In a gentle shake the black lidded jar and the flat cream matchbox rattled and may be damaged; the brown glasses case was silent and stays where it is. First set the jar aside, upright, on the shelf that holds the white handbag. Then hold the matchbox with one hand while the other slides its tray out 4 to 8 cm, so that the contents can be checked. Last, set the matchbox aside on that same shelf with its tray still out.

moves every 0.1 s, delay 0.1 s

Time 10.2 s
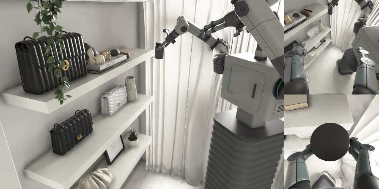C523 R532579647436570531542499591060t500459645i512535646m488537646e649575663 L579528471480556580598508519126t500575645i512426647m488426647e632571389

R494545484499491500500
R494546483499491500500e500507501
R493547482499491500500e496507502
R493545483500492500500e494506503
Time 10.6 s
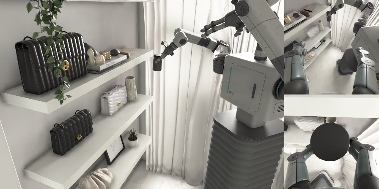C523 R528599638433571522530499595060t500459645i512535646m488537646e652579663 L580528471480556580598508519126t500575645i512426647m488426647e633571389

R492546482500491500500e492499502
R492546481500491500500e489494502
R492547482500492500500
R492547480500492500500
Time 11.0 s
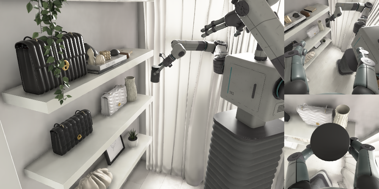C523 R524620629430571513518499598060t500459645i512535646m488537646e650579664 L580528472480556580598508519126t500575645i512426647m488426647e633571389

R491547479499491500500
R489546479500491500500e474505505
R487547479500491500500e469507505
R481541482500493500500e463509504
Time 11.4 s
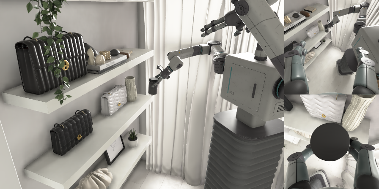C523 R519641620429570504505499600060t500459645i512535646m488537646e641579665 L580527472480556580598508519126t500575645i512426647m488426647e632571389

R474535485500494500500
R467526490500495500500
R462519495
R459512500500498500500
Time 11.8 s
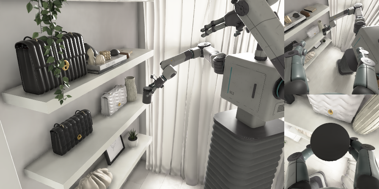C523 R506655614429571498497499600060t500459645i512535646m488537646e624583666 L580527472480556580598508519126t500575645i512426647m488426647e632571389

R458506502
R457504504
R457503504i500480496
R460504504
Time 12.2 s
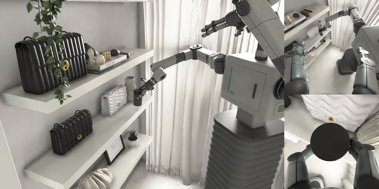C523 R488659615429571498496499600060t500459645i512535646m488537646e607587664 L581527471480556580598508519126t500575645i512426647m488426647e632571389

R468508504
R480513504
R489515504
R496513503
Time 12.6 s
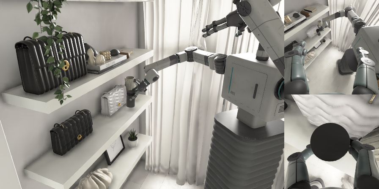C523 R477663615429571498496499600060t500459645i512535646m488537646e596590660 L581528470479556580598508519126t500575645i512426647m488426647e632571389

R498506503
hold
hold
hold
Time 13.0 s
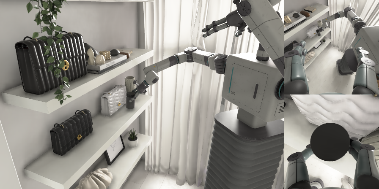C523 R476665615429570498496499600060t500459645i512535646m488537646e594591660 L581528471479556580598508519126t500575645i512426647m488426647e632571389

hold
hold
R497501504
R495502506
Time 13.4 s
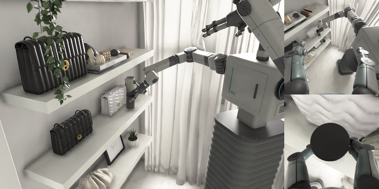C523 R476665615429570498496499600060t500459645i512535646m488537646e594591660 L581528471479556580598508519126t500575645i512426647m488426647e632571389

R495503506
R496503505
hold
hold
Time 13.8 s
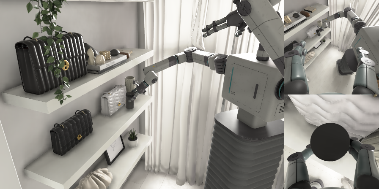C523 R475665616429570498496499600060t500459645i512535646m488537646e594592659 L581527471479556580598508519126t500575645i512426647m488426647e632571390

hold
hold
hold
hold
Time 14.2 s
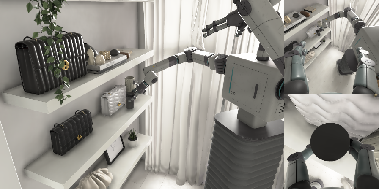C523 R475665616429570498496499600060t500459645i512535646m488537646e594592659 L581527471479556580598508519126t500575645i512426647m488426647e632571390

hold
hold
hold
hold
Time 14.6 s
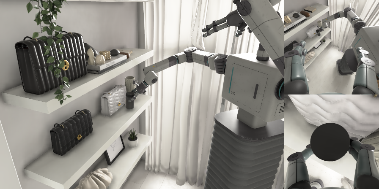C523 R475665616429570498496499600060t500459645i512535646m488537646e594592659 L581527471479556580598508519126t500575645i512426647m488426647e632571390

hold
hold
hold
hold
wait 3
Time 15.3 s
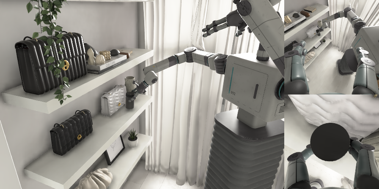C523 R475665616429570498496499600060t500459645i512535646m488537646e594592659 L581527471479556580598508519126t500575645i512426647m488426647e632571390

hold
hold
hold
hold
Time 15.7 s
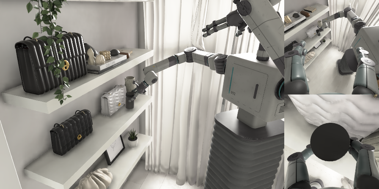C523 R475665616429570498496499600060t500459645i512535646m488537646e594592659 L581527471479556580598508519126t500575645i512426647m488426647e632571390

hold
hold
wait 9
R498502503
R497502503499500498500
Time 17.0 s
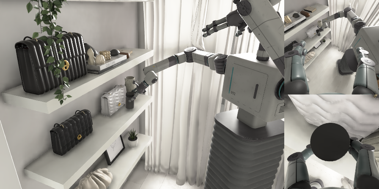C523 R475665616429570498496499600060t500459645i512535646m488537646e594592659 L581527471479556580598508519126t500575645i512426647m488426647e632571390

R496503503499500495500
R495502503499500493500
R495502503499500493500
R496504502499500495500
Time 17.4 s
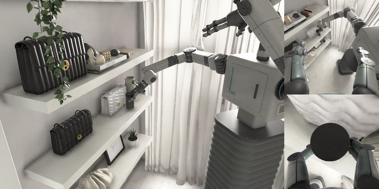C523 R475665616433574498496500600060t500459645i512535646m488537646e592592659 L581527471479556580598508519126t500575645i512426647m488426647e632571390

R496507502
R496509502
R498508504
R501498500500500500500 L501499499
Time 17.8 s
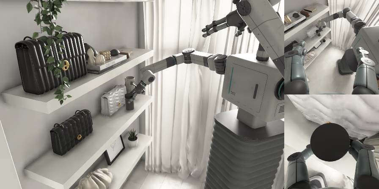C523 R473668615437577496495501600060t500459645i512535646m488537646e590593657 L580528472479556580598508519126t500575645i512426647m488426647e632571389

R505498500 L506500496
hold
R503498500 L504500497
R501499500
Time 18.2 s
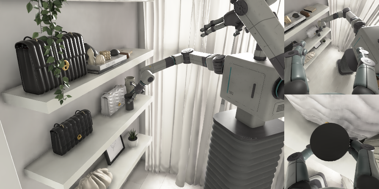C523 R473668616437577496495501600060t500459645i512535646m488537646e590593658 L580527472480556580598508519126t500575645i512426647m488426647e632571389

hold
Rt500526494i500482496m500480496 L501500500
R502499500t500513499i500491499m500490499
Rt500499500i500500501m500500501
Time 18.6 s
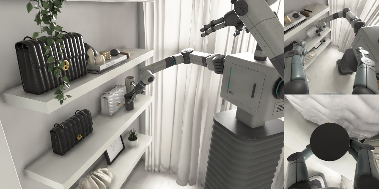C523 R473668616437577496495501600060t500459645i512535646m488537646e590593658 L580527472480556580598508519126t500575645i512426647m488426647e632571389

Ri500501500m500501500
Rt500499500i500501500m500501500
Rt500499500i500502499m500502499
Rt500497500i500503500m500503500
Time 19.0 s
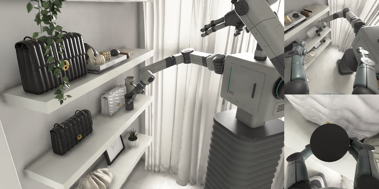C523 R473668616437577496495501600065t500456645i512537647m488539647e590593658 L580527472480556580598508519126t500575645i512426647m488426647e632571389

Rt500491500i500512500m500510500
Rt500486500i500516500m500514500
Rt500486500i500517500m500516500
Rt500493500
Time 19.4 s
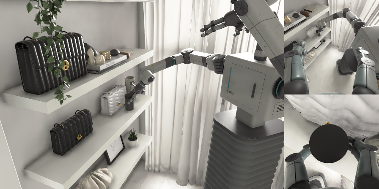C523 R473668616437577496495501600082t500448646i512546647m488547647e590593658 L580527472480556580598508519126t500575645i512426647m488426647e632571389

hold
hold
hold
hold
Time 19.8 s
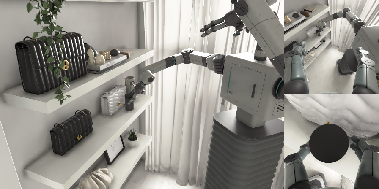C523 R473668616437577496495501600099t500441646i512557647m488558647e590593658 L580528472480556580598508519126t500575645i512426647m488426647e632571389

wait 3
R502498499
R503497498
R504496497
R504496497
hold
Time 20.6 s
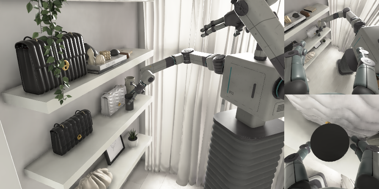C523 R474668615437577496495501600100t500441646i512557647m488558647e591593658 L580528472480556580598508519126t500575645i512426647m488426647e633571389

R502498499
hold
hold
R511495500t500496500i500504500m500504500
R522491500t500491500i500510500m500509500
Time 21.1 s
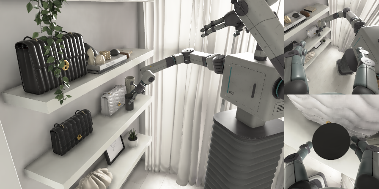C523 R475668615437577496495501600100t500441646i512557647m488558647e591593658 L580528472480556580598508519126t500575645i512426647m488426647e633571389

R534485501t500487500i500515500m500514500
R541481499t500488500i500513500m500512500
R544474494500501500500
R542469487500502499500i500502500m500502500
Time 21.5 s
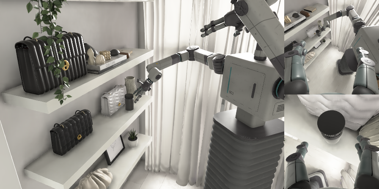C523 R489662615436577496496501600126t500426646i512574647m488573647e601588662 L580528472480556580598508519126t500575645i512426647m488426647e633571389

R537465481500503498500e523496506
R533462478500503498500
R533459477500503499500
R532459478500503499500t500503500i500497500m500497500
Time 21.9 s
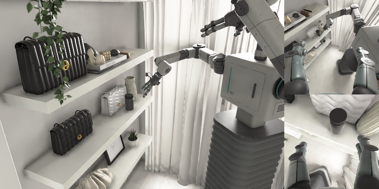C523 R504647607438578499500501600126t500425646i512574647m488574647e613585665 L580528472480556580598508519126t500575645i512426647m488426647e632571389

R528455482500503498500t500505500i500495500m500495500
R524451487500504498500
R518448492500504498500t500504499i500497499m500496499
R513446497500504498500t500502501i500499501m500498501
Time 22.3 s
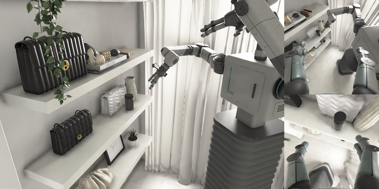C523 R515628601439579503505501600122t500430646i512569647m488569647e617584666 L580528472480556580598508519126t500575645i512426647m488426647e632571389

R508445502500504498500t500511503i500492502m500491502e488505498
R505444505500505498500t500501501i500498501m500498501
R504445506500505498500t500510502i500491501m500491501
R504444506500504498500t500496497i500503498m500504498
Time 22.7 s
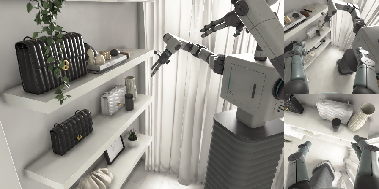C523 R518605602442581506512501599111t500435648i512564648m488563648e613585665 L580528472480556580598508519126t500575645i512426647m488426647e632572389

R504445506500504498500t500503500i500499500m500498500
R504445506500505498500t500494498i500505499m500506499
R499447509500505498500i500503499m500504499
R494450512500504499500
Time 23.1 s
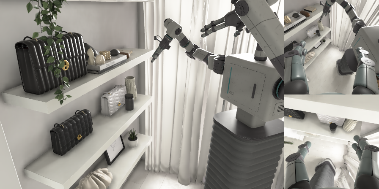C523 R519582605445583509518501598113t500435647i512565648m488564647e601585662 L580528472480556580598508519126t500575645i512426647m488426647e632571389

R490464513500503499500
R488479513500503499500e483496490
R486486514501502499500e491492494 Le500500501
R486487513501502499500e495489495
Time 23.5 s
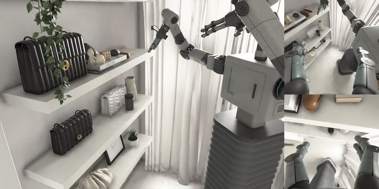C523 R515568610447584511522501597118t500432646i512567647m488567647e589584656 L580528472480556580598508519126t500575645i512426647m488426647e632572389

R481488517e494490495
R470491522500502499500e492492494
R460497528499502498500
R456499530
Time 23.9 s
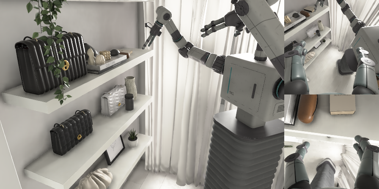C523 R504565618450586513525500597118t500432646i512567647m488567647e586580654 L580528472480556580598508519126t500575645i512426647m488426647e632572389

R456501530500501499500
R457501529500502499500
R458501527500502499500
R460502524500501498500
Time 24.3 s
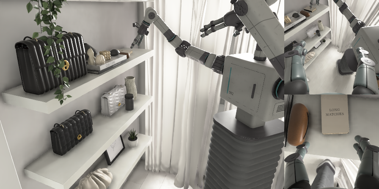C523 R484566631453587513527500596118t500432646i512567647m488567647e579577649 L580528472480556580598508519126t500575645i512426647m488426647e632571389

R463504519500500498500
R467506514500500498500
R471506511500501497500
R478505507499500498500
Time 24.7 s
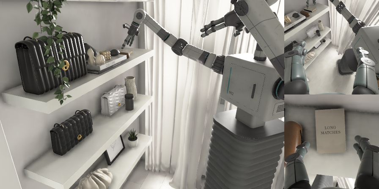C523 R468569639457590512527500596118t500432646i512567647m488567647e571572641 L580528472480556580598508519126t500575645i512426647m488426647e632572389

R486503503499500499500
R494501501
hold
R503498500
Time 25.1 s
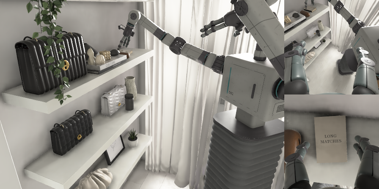C523 R463571641460591511528500596118t500432646i512567647m488567647e566569634 L580528472480556580598508519126t500575645i512426647m488426647e632571389

hold
hold
hold
hold
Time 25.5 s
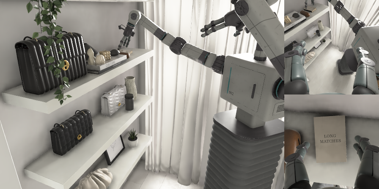C523 R463571641459591512528500596118t500432646i512567647m488567647e566569635 L580528472480556580598508519126t500575645i512426647m488426647e632571389

hold
hold
hold
hold
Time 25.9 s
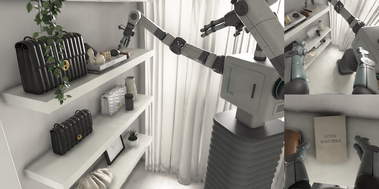C523 R463571641459591512528500596118t500432646i512567647m488567647e566569635 L580528472480556580598508519126t500575645i512426647m488426647e632572389

R502498499
hold
hold
hold
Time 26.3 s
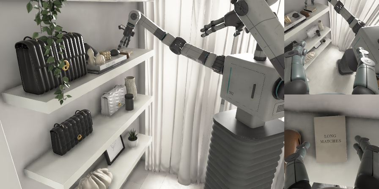C523 R463571641459591512528500596118t500432646i512567647m488567647e566569635 L580528472480556580598508519126t500575645i512426647m488426647e632572389

hold
hold
hold
hold
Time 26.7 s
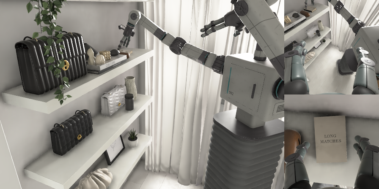C523 R463571641459591512528500596118t500432646i512567647m488567647e566569635 L580528472480556580598508519126t500575645i512426647m488426647e632572389

hold
hold
R502499499t500502500m500499500
R501500499t500506501i500496501m500496501
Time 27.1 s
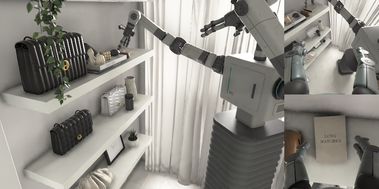C523 R463571641459591512528500596118t500432646i512567647m488567647e566569635 L580528472480556580598508519126t500575645i512426647m488426647e632572389

R500502499t500501500i500499500m500499500
R500503499t500505501i500496501m500496501
R500503499t500510502i500492502m500492502
R500502499t500498499i500500499m500500499
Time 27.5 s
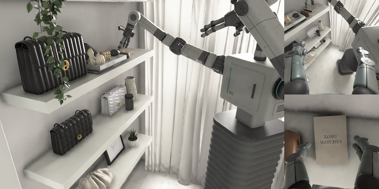C523 R462572641459591512528500596110t500437647i512564647m488564647e566569635 L580528472480556580598508519126t500575645i512426647m488426647e632572389

R500502498m500503499
R501502498
R501502499
R501503499i500501500
